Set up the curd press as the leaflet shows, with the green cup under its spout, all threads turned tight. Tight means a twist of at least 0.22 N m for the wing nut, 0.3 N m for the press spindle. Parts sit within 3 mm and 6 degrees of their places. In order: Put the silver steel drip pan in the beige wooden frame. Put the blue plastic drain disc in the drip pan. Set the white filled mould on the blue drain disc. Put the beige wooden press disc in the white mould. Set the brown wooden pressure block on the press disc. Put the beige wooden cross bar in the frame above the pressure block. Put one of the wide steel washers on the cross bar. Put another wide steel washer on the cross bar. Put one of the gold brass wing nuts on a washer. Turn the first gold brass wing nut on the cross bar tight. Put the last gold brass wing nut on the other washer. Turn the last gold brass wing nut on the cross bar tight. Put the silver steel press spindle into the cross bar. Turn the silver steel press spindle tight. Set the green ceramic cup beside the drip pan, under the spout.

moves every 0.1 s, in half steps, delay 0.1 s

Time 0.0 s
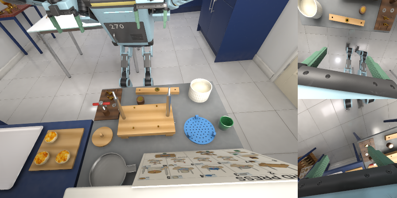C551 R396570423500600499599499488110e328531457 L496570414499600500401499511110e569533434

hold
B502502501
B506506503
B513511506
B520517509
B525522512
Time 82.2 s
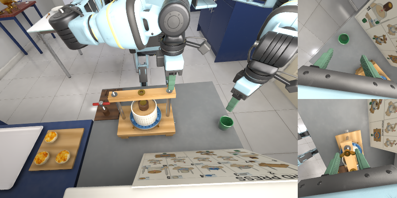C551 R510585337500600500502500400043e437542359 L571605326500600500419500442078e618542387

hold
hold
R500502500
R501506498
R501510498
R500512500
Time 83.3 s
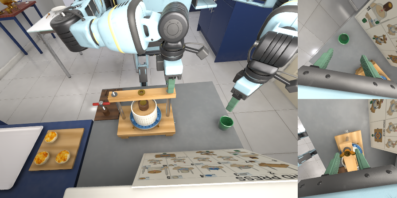C551 R510589337500600499502499400043e437544359 L571605326500600500419500442078e618542387

hold
hold
R500504500500534500500
R500504500500572500500
R500506500500594500500
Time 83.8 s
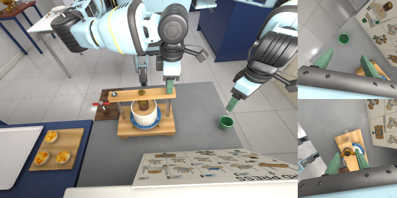C551 R510590337500600500484500401043e437544359 L571605326500600500419500442078e618542387

R500506500500604500500
R500506500500600500500
R500506500500584500514
R500506500500550500500
hold
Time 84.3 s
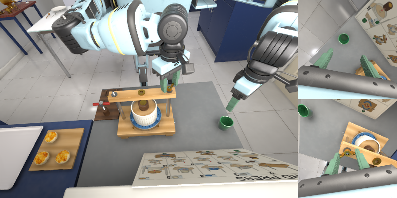C551 R510590337500600500416500445049e437546359 L571605326500600500419500442078e618542387

hold
R499498502
R497494516
R498492532499502502500
R514494542e506492501
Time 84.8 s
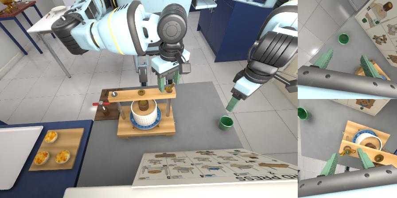C551 R510590338500600500415500448057e436546359 L571605326500600500419500442078e618542387

R534498540e524492500
R546500524500498500500
R544504505
R534500480
R522500466
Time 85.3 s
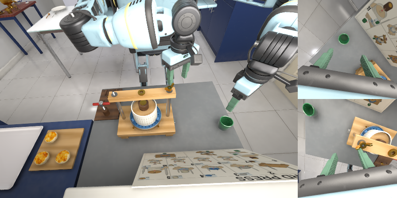C551 R519589345499600499415499448057e443545359 L571605326500600500419500442078e618542387

R518500462
R508500464
R489500471
R473500478
R468500489
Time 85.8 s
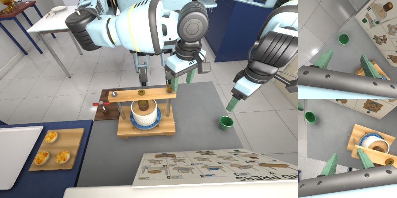C551 R520589337500600500415500448056e448544359 L572605326500600500419500442078e618542387

R468502503
R473502520
R478502534
R483502541
R491500538
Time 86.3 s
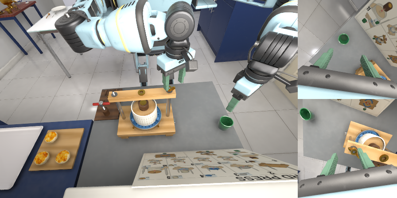C551 R514590340500600499415500448057e440544359 L571605325500600500419500442078e618542387

R511500529
R527500522
R532502511
R529500498
R525500479
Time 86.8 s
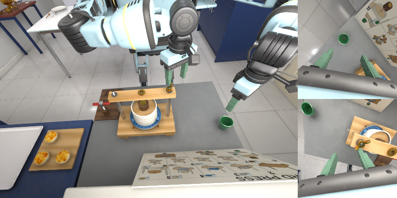C551 R518590346500600499415499448057e442545359 L571605326500600500419500442078e618542387

R523500465
R516500461
R506500463
R488500470
R473500478
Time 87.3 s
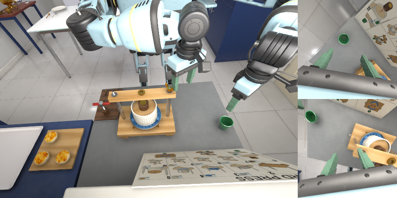C551 R521590338500600500415500448056e448544359 L572605326500600500419500442078e618542387

R468500489
R471502502
R475502521
R477502535
R483502541
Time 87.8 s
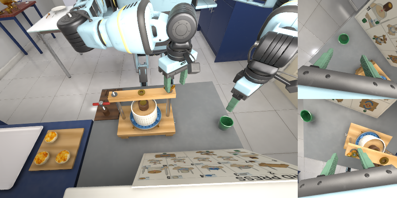C551 R515590337500600499415500448056e441544359 L571605325500600500419500442078e618542387

R491500538502502501500
R511500529
R529500523
R534500512
R530500497
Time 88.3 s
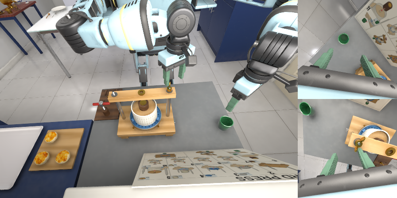C551 R516590346500600499414499449057e440545359 L571605325500600500419500442078e618542387

R525500479
R522500464
R516500461
R508500464
R488500470
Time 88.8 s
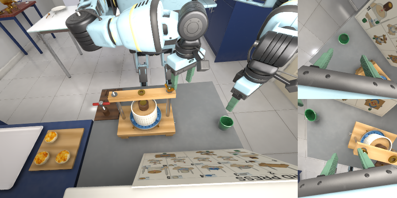C551 R522590339500600500414500449056e447544359 L571605326500600500419500442078e618542387

R473500478
R468500489
R469502501
R473502520
R477502535
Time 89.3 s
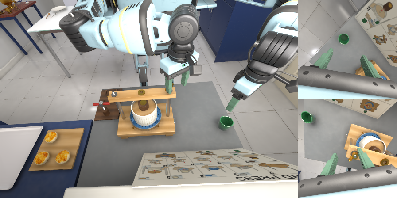C551 R516590337500600499414500449056e443544359 L571605325500600500419500442078e618542387

R483502541
R494500537
R511500529
R527500522
R532500511
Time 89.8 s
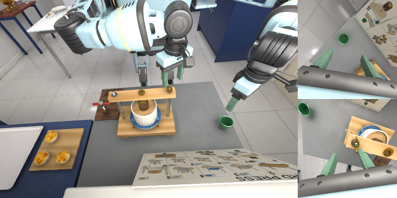C551 R514590345500600499414500449057e438545359 L571605326500600500419500442078e618542387

R530500497
R525500479
R523500465
R516500461
R506500463
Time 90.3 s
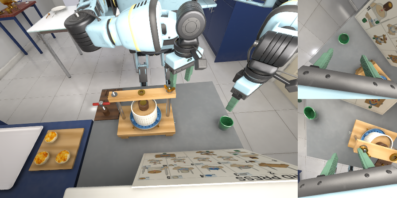C551 R521591341500600500414500449056e446545359 L571605326500600500419500442078e618542387

R488500470
R473500478
R468500489
R468502503
R473502520
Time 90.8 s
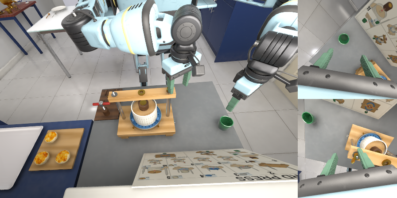C551 R518590336500600500414500449056e444544359 L571605326500600500419500442078e618542387

R478502534
R483502541
R489502532
R488506501
R487510472
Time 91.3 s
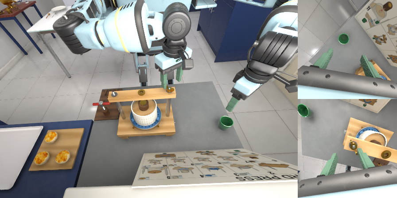C551 R512591343500600499414499448057e438546359 L571605326500600500419500442078e618542387

R490512464
R492512474500500500460
R496508489500500500460
R499502497500500500460
R500500500500500500460
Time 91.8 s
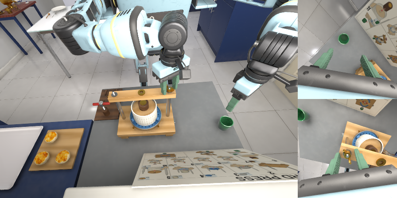C551 R510594337500600500414500449032e437547359 L571605326500600500419500442078e618542387

hold
R500500500
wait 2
R500500500500524500500
R500500500500548500500
R500500500500554500500
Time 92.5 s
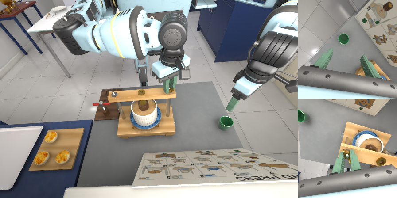C551 R510594337500600500411500455017e437547359 L571605326500600500419500442078e618542387

R500500500500554500500
R500500500498548499500
R500500500498540499500
R500500500500536500500
R500500500502536501500
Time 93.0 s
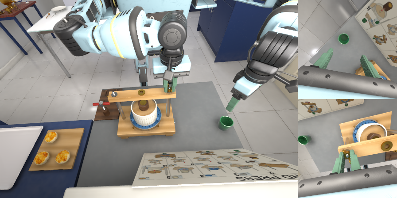C551 R510594337500600499400500496016e436548359 L571605326500600500419500442078e618542387

R500500500500536500500
R500500500500536500500
R500500500500536500500
R500500500500538500500
R500500500500538500500
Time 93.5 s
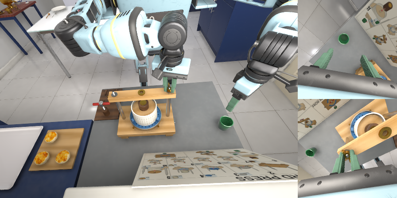C551 R510594337500600499406500533016e437548359 L571605326500600500419500442078e618542387

R500500500500536500500
R500500500500536500500
R500500500500536500500
R500500500500528500500
R500500500499518502500
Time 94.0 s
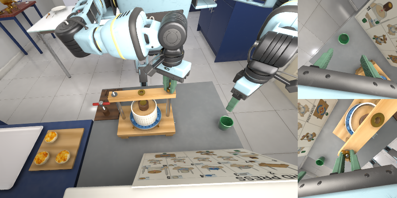C551 R510594337500600499420501561016e437549359 L571605326500600500419500442078e618542387

R500500500499514502500
R500500500500514500500
R500500500500514500500
R500500500500514500500
R500500500500514500500
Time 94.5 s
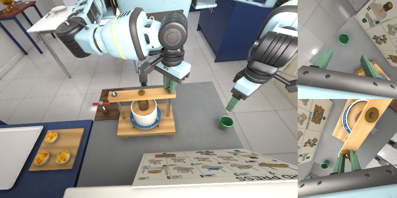C551 R510594337500600499431501572016e437549359 L571605326500600500419500442078e618542387

R500500500500498500500
R500500500500494500500
hold
hold
hold
R500500500500500500520
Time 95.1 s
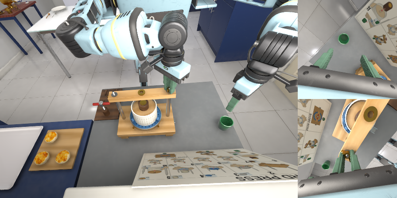C551 R510594337500600499433501575016e437549359 L571605326500600500419500442078e618542387

hold
hold
hold
hold
hold
R500476500
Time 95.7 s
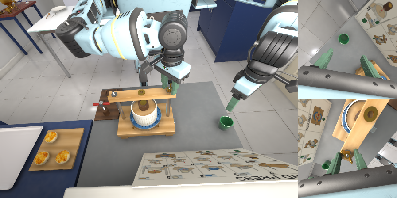C551 R510594337500600499433501575036e437549359 L571605326500600500419500442078e618542387

R497454501500498500500
R486446511500496500500e486466498
R471456524500492500524e465458499
R443480542500484500500e435474502
R419508559502478501500
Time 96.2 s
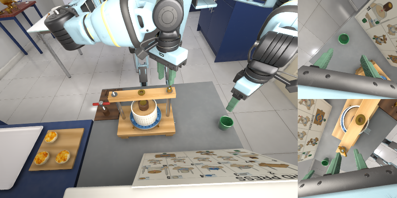C551 R506583340500600498430501571043e433542359 L571605326500600500419500442078e618542387

R404536563502476501500
R401552560502476501500
R402566553502478501500
R405574548503480499500
R406580544503480499500
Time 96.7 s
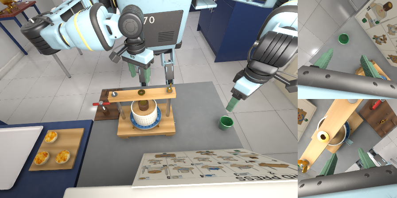C551 R480595356500600499416501555060e407548365 L571605326500600500419500442078e618542387

R408582541502480501500
R407582538502482501500
R408582536500484500500e417518574
R408582536500482500500
R409580534500482500500
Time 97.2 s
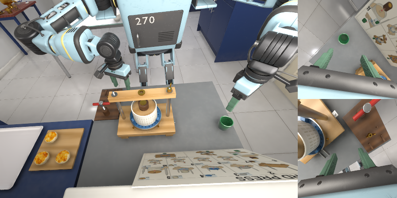C551 R455618367500600499408500539060e382557382 L571605326500600500419500442078e618542387

R409580534500484500500
R414576532500484500500
R433560526500488500500
R454540518500492500500
R478520509
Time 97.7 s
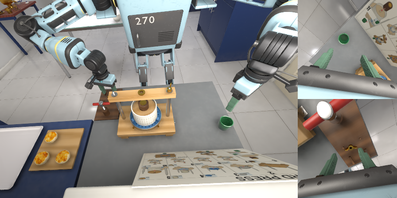C551 R433637375500600500403500526060e366559403 L571605326500600500419500442078e618542387

hold
hold
hold
R499514502
R501528503
R501536503e510510489
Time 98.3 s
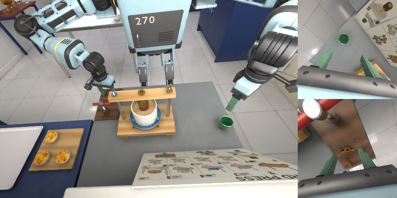C551 R431639376500600500403500525060e365559406 L571605326500600500419500442078e618542387

R500532500
R501520498
R500510500
hold
hold
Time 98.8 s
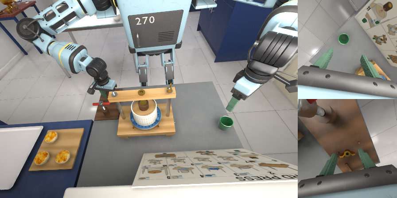C551 R431647376500600500403500525060e366561404 L571605326500600500419500442078e618542387

R500500500500498500460
R500500500500498500460
R500500500500500500460
R500500500500500500460
R500500500500500500490
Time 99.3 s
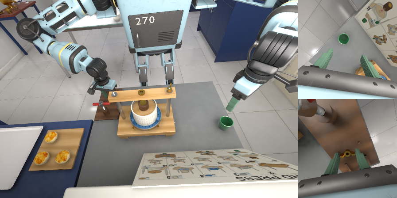C551 R431647376500600500403500524043e366561404 L571605326500600500419500442078e618542387

R500500500500500500490
R500500500500500500490
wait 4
R501472498
R504442495500494500500
R512414479499472502500
R523396460502450501500
R532388446502436501500
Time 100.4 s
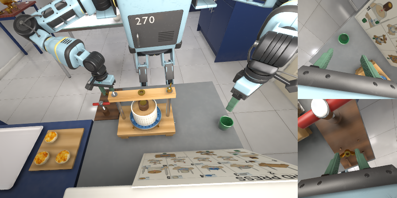C551 R432636374500600499401500515043e365557404 L571605326500600500419500442078e618542387

R537390440500426500500e525460448
R539392436500422500500
R540392435500420500500
R540394433500418500500
R545400428500414500500
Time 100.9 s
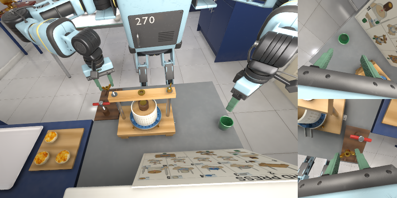C551 R442605358500600499414499449043e372547391 L571605326500600500419500442078e618542387

R550416422500412500500e559462440
R555436420500414500500e566468440
R549464434500430500500e558482452
R538488456500452500500
R520496476498474499500
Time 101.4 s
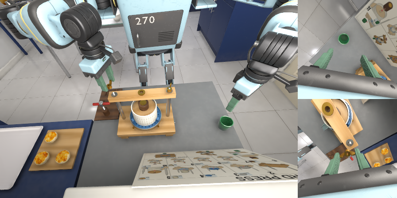C551 R455585339499600500474500403043e388539375 L571605326500600500419500442078e618542387

hold
hold
hold
hold
R500506500
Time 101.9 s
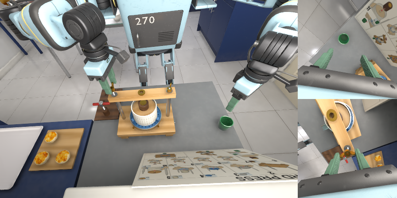C551 R458585336500600499485499401043e391539373 L571605326500600500419500442078e618542387

R500510500
R500512500
R500512500
R500512500
R500512500
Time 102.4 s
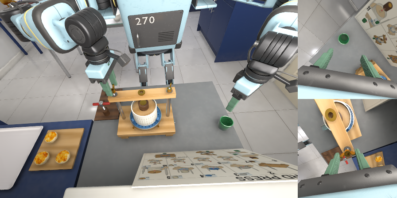C551 R458587335500600499485499401043e391540373 L571605326500600500419500442078e618542387

R500512500
R500510500
R500506500
hold
hold
R500502500500534500500
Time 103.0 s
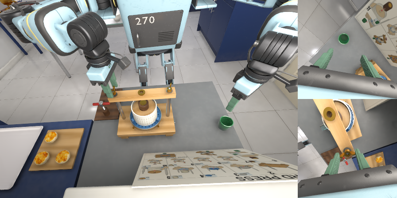C551 R458589335500600499485499401043e391541373 L571605326500600500419500442078e618542387

R500502500500572500500
R500502500500594500500
R500502500500604500500e499496502
R500502500500600500500
R500502500500584500514
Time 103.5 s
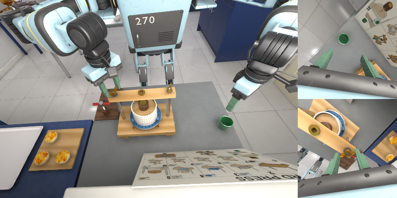C551 R458589335500600500428500430043e391541373 L571605326500600500419500442078e618542387

R500502500500550500500
hold
hold
R501498503
R500498518
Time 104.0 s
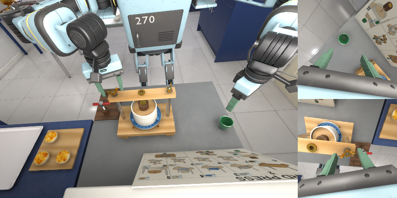C551 R458590335500600500407500464057e391541373 L571605326500600500419500442078e618542387

R502496534497500501500
R519498540
R539498534
R548500516
R544500496
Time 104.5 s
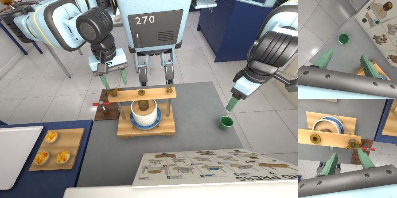C551 R461589342500600498407499464057e391541373 L571605326500600500419500442078e618542387

R531500477
R517500464
R509500458
R503500461
R484502473
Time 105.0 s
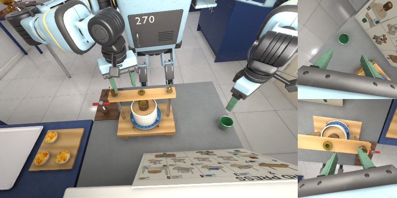C551 R469589337500600499407499464056e399541368 L571605326500600500419500442078e617542387

R468500483
R465500495
R470502508e473494514
R479502526
R484500539
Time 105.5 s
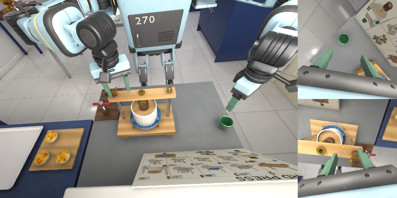C551 R463589334500600499407500464056e395541370 L571605326500600500419500442078e618542387

R489500541
R497500539
R516502527
R532502517
R533502505
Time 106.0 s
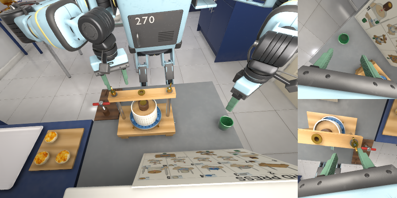C551 R462589343500600498407499464057e391541373 L571605326500600500419500442078e618542387

R530500492
R521500474
R515500463
R508500460
R502500463
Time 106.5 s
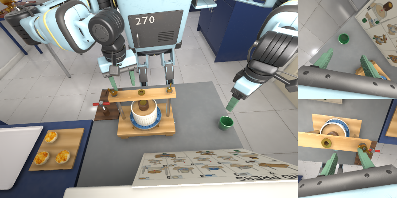C551 R469590339500600499407499464056e398541369 L571605326500600500419500442078e618542387

R484500473
R471500482
R465500495
R470502508
R479502526
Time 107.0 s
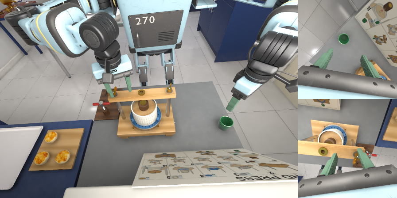C551 R465589333500600499407500464056e396541369 L572605326500600500419500442078e618542387

R485502537
R491502542e478494514
R500500538
R516500527
R529502518
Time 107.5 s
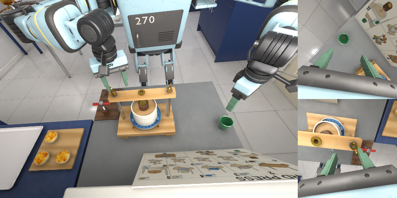C551 R461590342500600498407499464057e391541373 L571605326500600500419500442078e618542387

R533500505
R530500492
R523500475
R516500461
R509500458
